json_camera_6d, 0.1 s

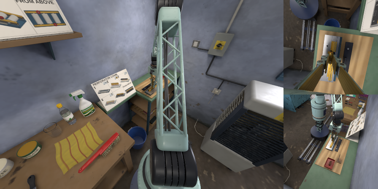R 138 -111 1144, 1 76 65, -75 -43 50, 15. Base. Camera 1600, 0 -76 -65
{"arm": {"position": [0.138, -0.111, 1.144], "rotation": [-0.657, 0.497, -0.568, -0.754, -0.426, 0.500], "gripper": 0.015}, "base": [0.000, 0.000, 0.000]}

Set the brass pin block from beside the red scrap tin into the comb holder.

{"arm": {"position": [0.132, -0.109, 1.147], "rotation": [-0.657, 0.497, -0.567, -0.754, -0.427, 0.499], "gripper": 0.000}, "base": [0.000, 0.000, 0.000]}
